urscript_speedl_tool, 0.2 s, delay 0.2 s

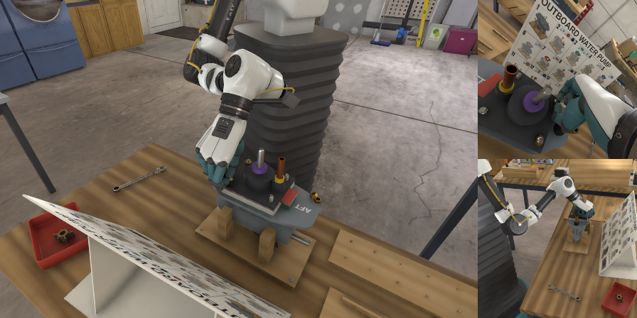R -21 372 405, 0 100 0, -49 0 -87, 0, tips 16 38 105, 19 56 106, 7 43 69, -10 40 62, -21 39 56. Base. Camera 562, 1 61 79, 100 -1 0

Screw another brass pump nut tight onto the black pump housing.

speedl(in_tool([0.005, 0.009, 0.002, 0.02, 0.02, -1.68]), a=5)
rq_move(244)
set_thumb([-0.004, -0.016, 0.008])
set_index([0.000, 0.010, -0.001])
set_middle([0.000, 0.000, 0.000])
set_ring([0.000, 0.000, 0.000])
set_little([0.000, 0.000, 0.000])
set_base([0.000, 0.000, 0.00])
